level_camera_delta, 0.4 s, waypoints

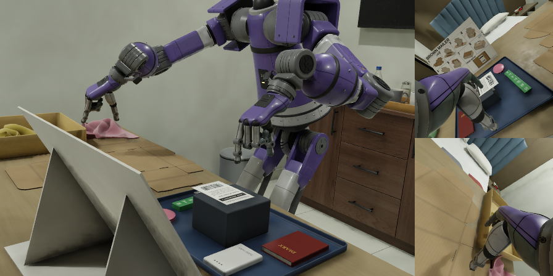R -328 297 1349, -8 96 27, -94 2 -34, 60, tips 15 -6 125, 15 96 127, 6 44 74, -10 41 66. L 117 272 932, 4 100 -1, 79 -2 61, 58, tips 15 3 125, 15 -96 125, 6 -43 74, -10 -41 66. Base. Camera 417, 1 25 97, 100 -4 0

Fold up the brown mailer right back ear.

R469560489516513498498t500503500i500501499m500500501r500499500 L415507558498490496490t500496500i500505500m501500500r500501500
